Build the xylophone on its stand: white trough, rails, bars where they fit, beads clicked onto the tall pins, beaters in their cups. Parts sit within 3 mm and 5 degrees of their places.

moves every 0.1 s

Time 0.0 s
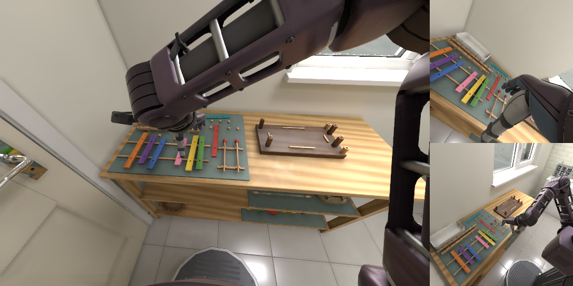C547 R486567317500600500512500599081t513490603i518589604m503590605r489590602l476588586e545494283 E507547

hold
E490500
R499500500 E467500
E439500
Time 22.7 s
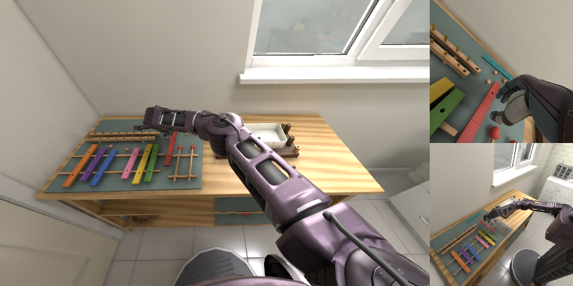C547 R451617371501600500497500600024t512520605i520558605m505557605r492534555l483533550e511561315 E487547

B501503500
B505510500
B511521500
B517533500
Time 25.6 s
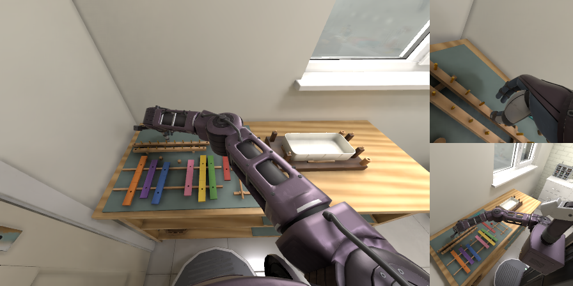C547 R451617371501600500497500600024t512520605i520558605m505557605r492534555l483533550e511561315 E487547

R498514498t501509498i500497499m500497499r500500499e497514496
R498519498t500502500i500498500m500498500r499500500
R499520499t501509498i499496499m500496499r500500499l500500499
R500517499t502518494i499491498m500492497r500500498l500500498
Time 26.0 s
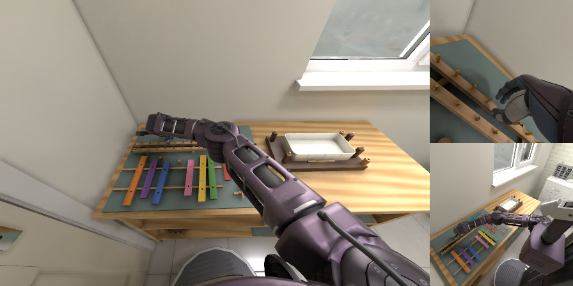C547 R450624371501600500497500600014t513528603i519554604m505554604r492534555l482533550e509566314 E487547

R500514499t500497501i500500501m500501501r500500501l500500501
R500510500r500500501l500500501e498509496
R500507501m500505502e498509496
Rt499486503e499509497
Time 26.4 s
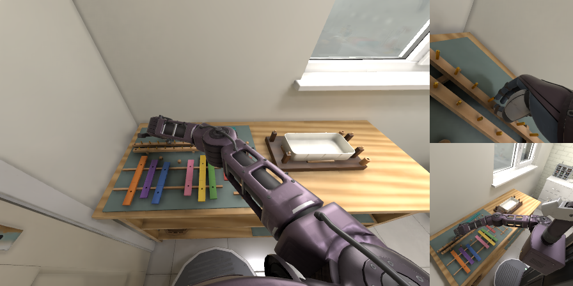C547 R450626372500600501497499600009t514533602i520555606m505556605r492534555l482533550e508569313 E487547

Rt498485504
Rt498483504
Rt498481504
Rt498479504
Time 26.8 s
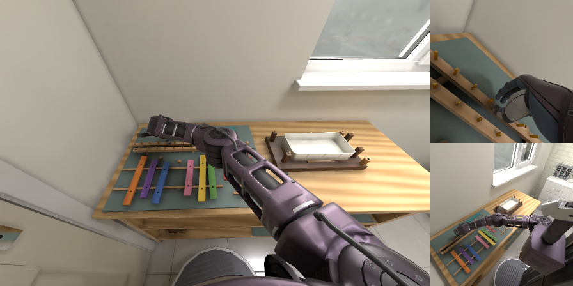C547 R450626372500600501497499600013t514530603i520555606m505556605r492534555l482533550e508570313 E487547

Rt497478503
Rt498484501
Rt499496500
Rt500505500
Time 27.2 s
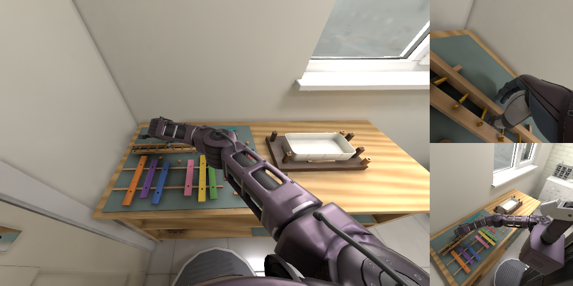C547 R450628371500600500497500600032t511511605i520555606m505556605r492534555l482533550e508570312 E487547

Rt501510500
Rt501511499
R500494500t501508499
R499487499
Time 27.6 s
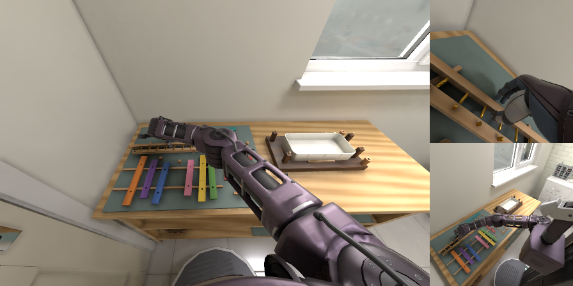C547 R450627371501600500497500600021t512521605i520555606m505556605r492534555l482533550e508570312 E487547

R499479499
R500476499
R500479499
R500485499
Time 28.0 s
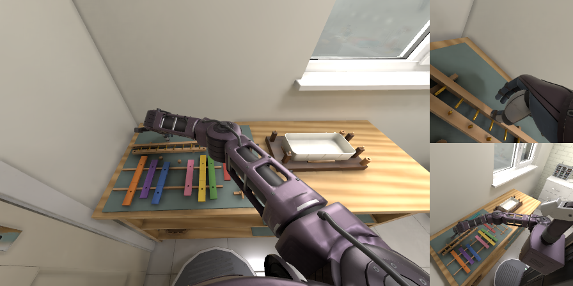C547 R450619371500600500497500600020t513523605i520555606m505556605r492534555l482533550e510566314 E487547

R500492499
hold
hold
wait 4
Rt500491500i500510500m500509500
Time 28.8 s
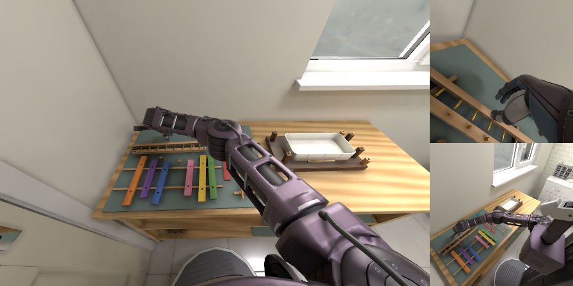C547 R450618371501600500497500600021t513523605i520555606m505556605r492534555l482533550e510565314 E487547

Rt500490500m500510500
hold
hold
hold
hold
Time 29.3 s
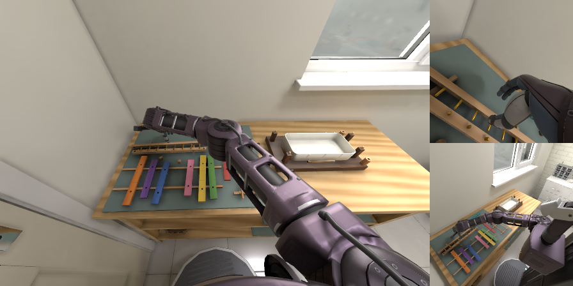C547 R450618371501600500497500600040t512513605i520565606m505566605r492534555l482533550e510565314 E487547

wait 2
R500501497500499501500
R500504491500498501500
R501508486500497500500
R501511481500497500500
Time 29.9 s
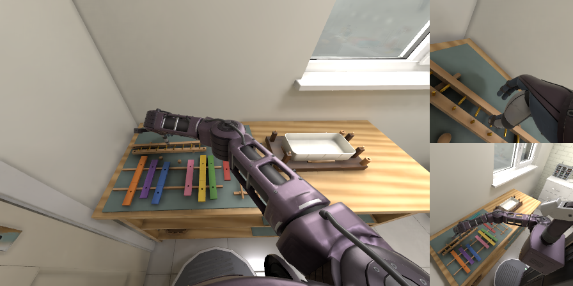C547 R450619368500600500495500600040t512513605i520565606m505566605r492534555l482533550e513566315 E487547

R501512482500497500500
R501512486e507504502
R500509493
R500508497
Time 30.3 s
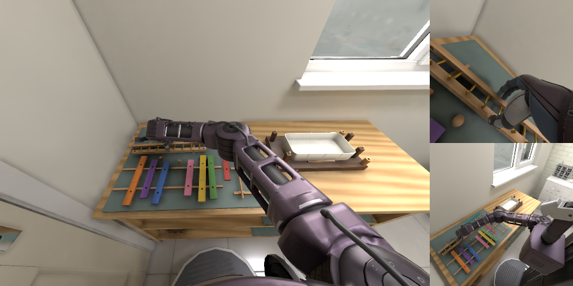C547 R451624363500600500492500600040t512513605i520565606m505566605r492534555l482533550e516568316 E487547

R499506499
R499504502
R499502505i500501500
R499502506
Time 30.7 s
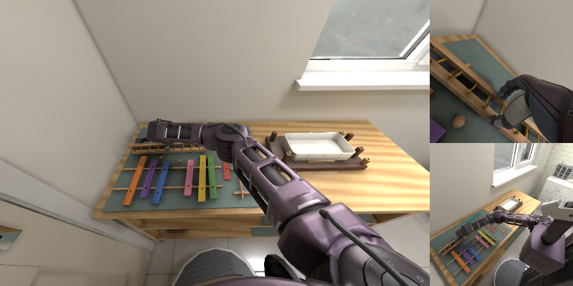C547 R450625365500600501492499600039t512513605i520563605m505565605r492534555l482533550e515569316 E487547

R500503507i501503500
R500504507i501504500
R500505507
R499505506i500501500
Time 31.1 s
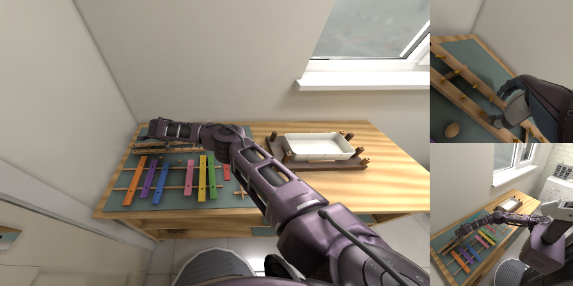C547 R450626367500600501492499600042t512512605i520567605m505566605r492534555l482533550e513569315 E487547

R499505507t500501500i500499500m500500501
R500504509
R500502510500500500500t501505500
R500497509t501508500m500499500
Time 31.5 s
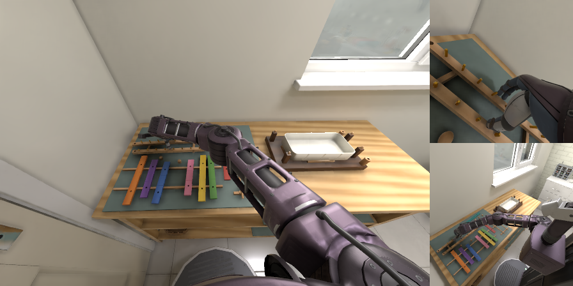C547 R450626371500600499492501600046t512507605i520566605m505566606r492534555l482533550e510569314 E487547

R499491507t501509500
R499483505
R499480502t500501500
R500482502t500498500
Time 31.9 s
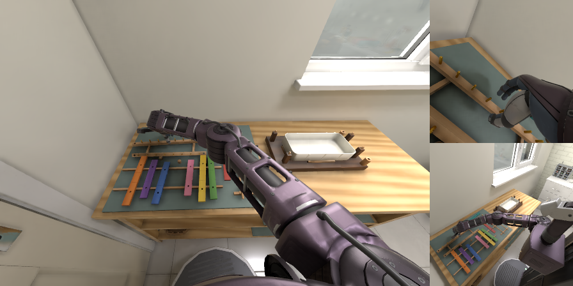C547 R450621373500600500492500600038t513515605i520566605m505565606r492534555l482533550e510567314 E487547

R500488502
hold
hold
hold
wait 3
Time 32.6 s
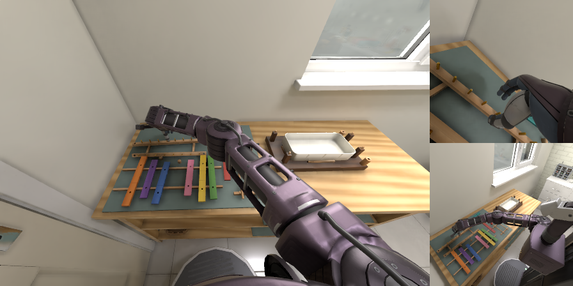C547 R450618373500600500492500600040t513513605i520566605m505565606r492534555l482533550e510565314 E487547

hold
R500506499t500505500i500495500m500494500
R500513500
R500520499t500505500i500495500m500494500
R499522499501500499500t500505500i500496500
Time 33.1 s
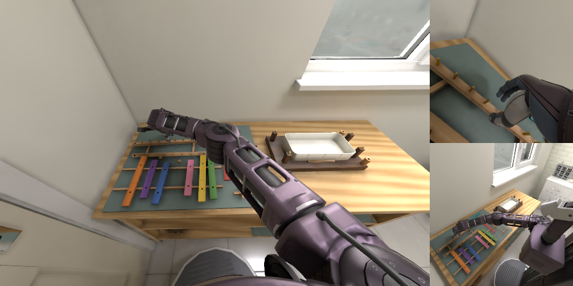C547 R450622373500600500492500600030t513518605i520561605m505560606r492534555l482533550e509568313 E487547

R500518499t500511498i499494499m500494498r500500499l500500499
R500512499t499502500i500498500m500499500r499500500l500501500
R500505499r500500501l500501500
Rr500500501l500500501
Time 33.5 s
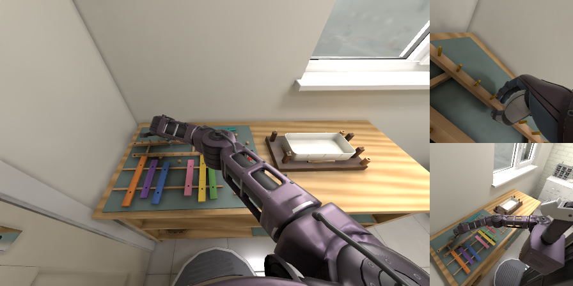C547 R450628373500600500492500600022t513522604i520557605m505557605r491534555l482533550e507571311 E487547

Rm500501500
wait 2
R500500499t500506500i500495500m500494500
R500501499m500495500
Rt500506500i500495500m500494500
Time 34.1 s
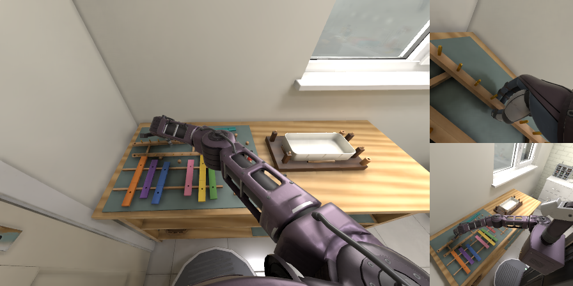C547 R450628373500600500492500600015t512526605i520554605m505553606r492534556l482533551e507571311 E487547

Rt500505500i500494500m500494500
Rt500501500m500499500
Rt501505498i499498499m500498498r500500499l500500499
Rt501511496i499497498m500496497r500500498l500500498
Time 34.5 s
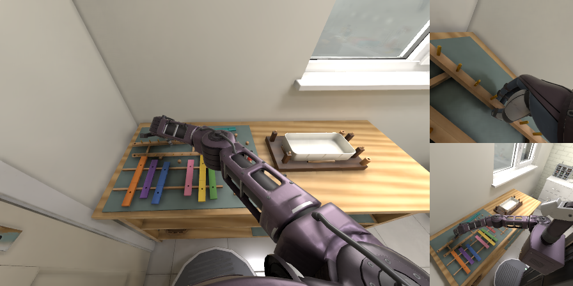C547 R450628373500600500492500600013t512526605i520552606m505552605r492534555l482533550e507571311 E487547

R500499499t502516495i498495498m500494497r500500497l501500498
R500492499i499494498l501501498
R500484500t501513496r500500498l501501498
R503477499i499493498m499493498r500500498l501500498e510484509
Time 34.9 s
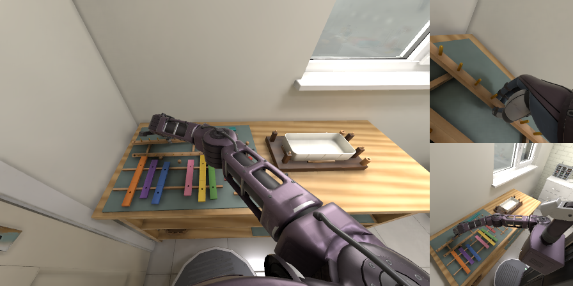C547 R450625373500600500492500600011t513528604i520552605m506552605r492534553l482534547e508570312 E487547

R509473499r500500498l500500498e520483512
R525472499e537483519
R540473499499501500500m500493497r500500498l500500498
R552476499
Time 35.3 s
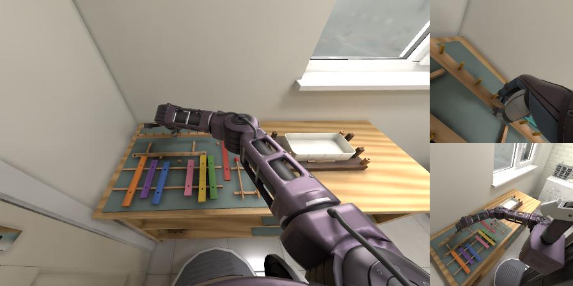C547 R461615373500600500493500600011t513528604i520552605m505552606r492534550l482533545e521564319 E487547

R555479499500502500500e561479513
R557481499500502500500r500501498l500501498e558471509
R558483498e556471504
R559485498499502500500
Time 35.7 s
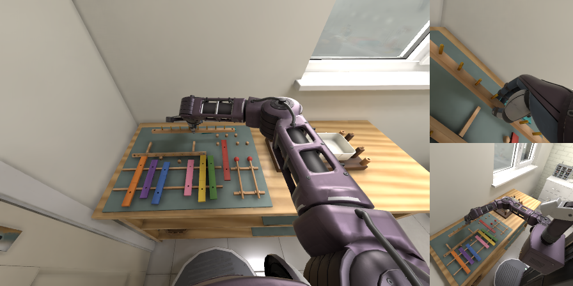C547 R483608373500600501495499600011t513528604i520552605m506552606r492534548l482534543e544555322 E487547

R559487498499502500500
R559488498499502500500r499501499l500501499
R559488499499502499500e552491486
R559488499500502499500e549492484
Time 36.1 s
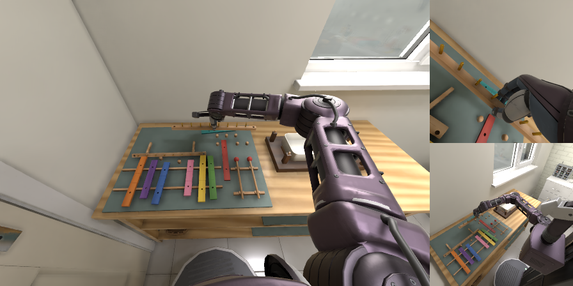C547 R506603373500600500498500600011t513528604i520552605m506552606r491535547l482535542e565551319 E487547

R559489498500502500500e547493481
R558491498500502500500e544496479
R559492498e543498476
R558493498500502500500e540498474
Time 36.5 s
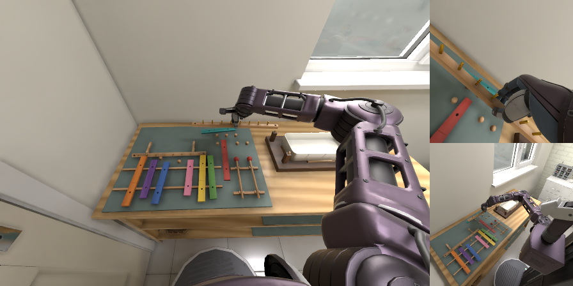C547 R529600373500600501500499600011t513528604i520552605m506552606r491535547l482535542e583549311 E487547

R559493499500502500500e536500474
R555496498500502499500e532504474
R552497499499502499500
R543500498
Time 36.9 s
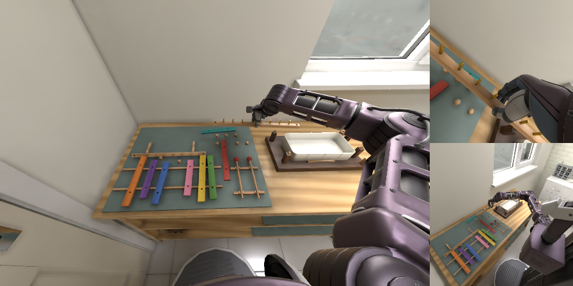C547 R551599372500600500503500600011t513528604i520552605m506552606r491535547l482535542e596550301 E487547

R534502499500501500500
R522504499
R512505499
R504504499
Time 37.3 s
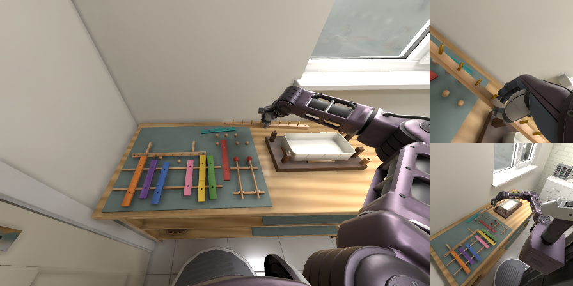C547 R559601372500600500503500600011t513528604i520552605m506552606r491535547l482535542e600551296 E487547

hold
hold
hold
B500499500
B499494500
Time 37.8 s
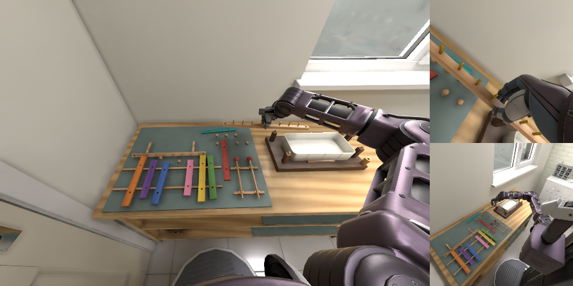C547 R559601372500600500503500600011t513528604i520552605m506552606r491535547l482535542e601551296 E487547

B497485500
B495473500
B493462500
B491453500
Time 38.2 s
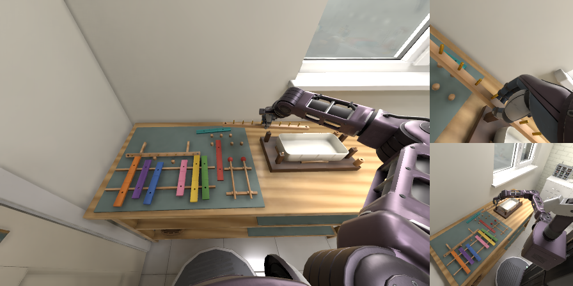C547 R560601372500600500503500600011t513528604i520552605m506552606r491535547l482535542e602551296 E487547

B489447500
B489442500
B489441500
B489441500
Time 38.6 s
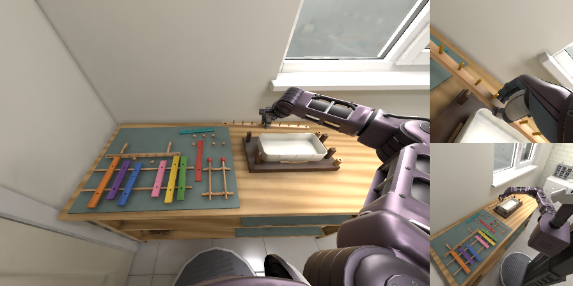C547 R559601372500600500503500600011t513528604i520552605m506552606r491535547l482535542e601551296 E487547

B489445500
B490451500
B492458500
B494467500
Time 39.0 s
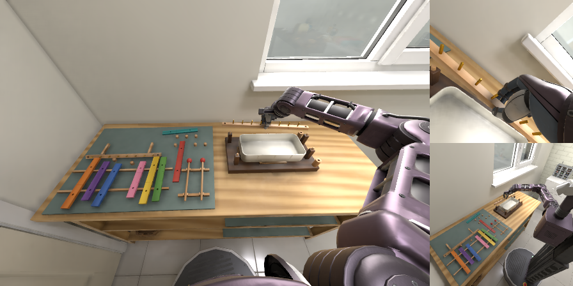C547 R558601372500600500503500600011t513528604i520552605m506552606r491535547l482535542e600551296 E487547

B496478500
hold
hold
hold
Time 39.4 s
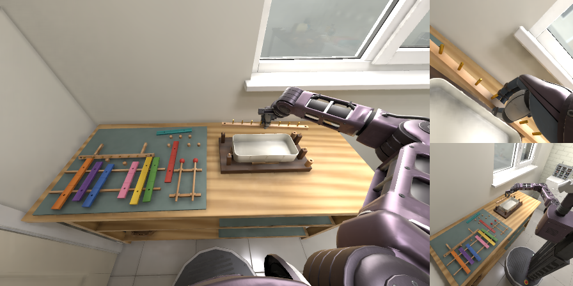C547 R558601372500600500503500600011t513528604i520552605m506552606r491535547l482535542e600551296 E487547

hold
hold
hold
hold
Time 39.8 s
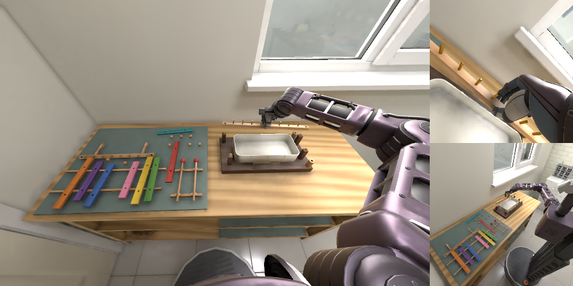C547 R559601372500600500503500600011t513528604i520552605m506552606r491535547l482535542e600551296 E487547

hold
R499496499
hold
R500503498500501500500
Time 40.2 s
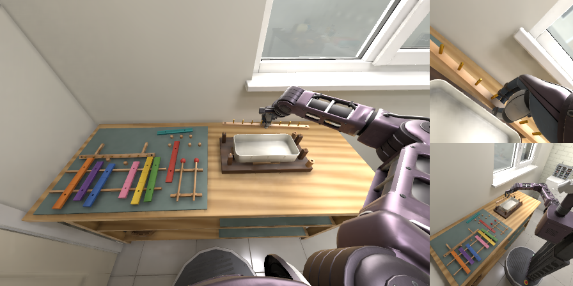C547 R559601372500600500503500600011t513528604i520552605m506552606r491535547l482535542e601551296 E487547

R499512498
R499514499t500512496r500501500
R499510500
R499505499
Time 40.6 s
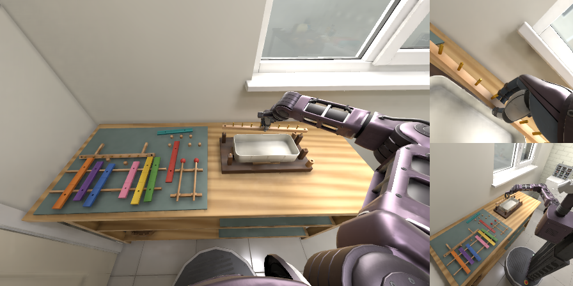C547 R559605372500600500504500600011t512528604i520552605m506552606r491536547l482535542e600553296 E487547

hold
hold
hold
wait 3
R499501498502500499500
